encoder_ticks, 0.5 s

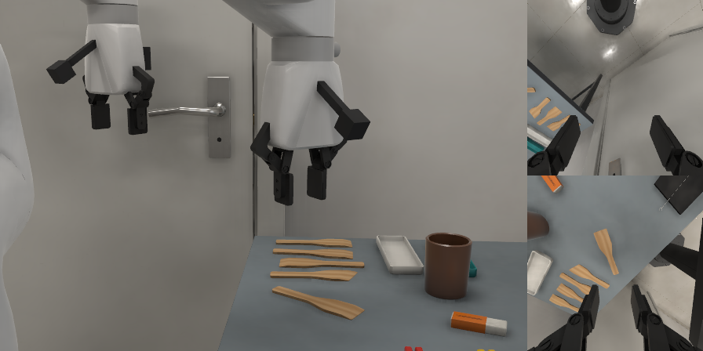R joints -39 -7 42 124 5 62 105, 497 -299 161, -1 0 -100, -97 26 1, 44. L joints 24 4 13 104 -1 71 -143, 461 34 214, 0 0 -100, 0 100 0, 89. Camera -67 -736 318, 73 65 -20, 66 -75 0
1601,1968,2525,3454,2108,2754,3240,44,2322,2095,2193,3236,2037,2861,422,89

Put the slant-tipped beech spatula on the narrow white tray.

1659,2170,2557,3402,1945,2658,3020,38,2322,2096,2193,3236,2037,2862,422,89
